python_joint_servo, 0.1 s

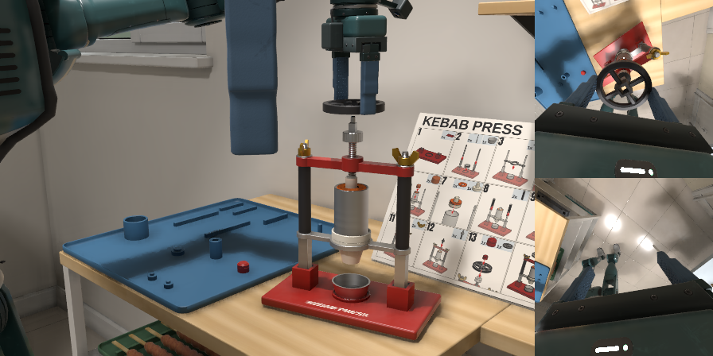R joints -19 122 32 112 -58 87 -145, 378 -325 383, 0 0 -100, 0 -100 0, 110. L joints 101 39 -89 82 -83 99 58, 528 216 322, 0 0 -100, 24 -97 0, 86. Torso joints 479. Base. Camera 376 -652 425, 3 97 -24, 100 -3 -2
right.servo_j([-0.330, 2.137, 0.562, 1.949, -1.014, 1.524, -2.524])
right.gripper.move(0.110)
left.servo_j([1.761, 0.673, -1.556, 1.429, -1.444, 1.724, 1.009])
left.gripper.move(0.086)
torso.move(0.479)
base.move(0.000, 0.000, 0.000)

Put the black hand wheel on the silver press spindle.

left.servo_j([1.754, 0.677, -1.561, 1.445, -1.455, 1.713, 1.019])
left.gripper.move(0.076)
